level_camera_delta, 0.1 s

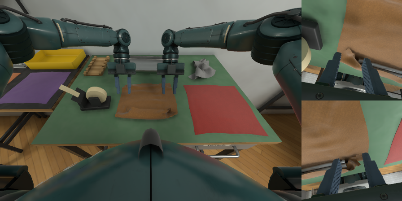R 83 346 345, 1 83 -55, 100 -2 -1, 37. L -121 345 347, -2 84 -54, 100 4 4, 37. Base. Head 0 50. Camera 1226, 0 77 64, 100 0 0

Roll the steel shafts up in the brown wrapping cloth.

R500497522518500501503 L501497520518502499503 B500500500 E501500
